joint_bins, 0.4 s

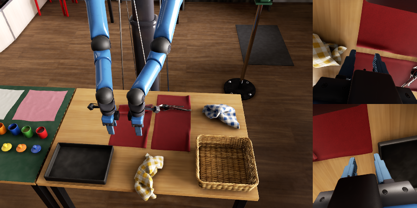R joints -15 40 47 0 -87 -75, 634 -67 116, -1 0 -100, 100 0 -1, 42. L joints -15 39 49 0 -88 -75, 634 69 118, 0 0 -100, -100 0 0, 42. Torso joints 765. Base. Camera 1457 268 1156, -69 -9 -72, -10 99 -3

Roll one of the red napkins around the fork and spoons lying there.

128 128 131 128 125 128 113 128 127 131 128 126 128 113 98 128 128 128
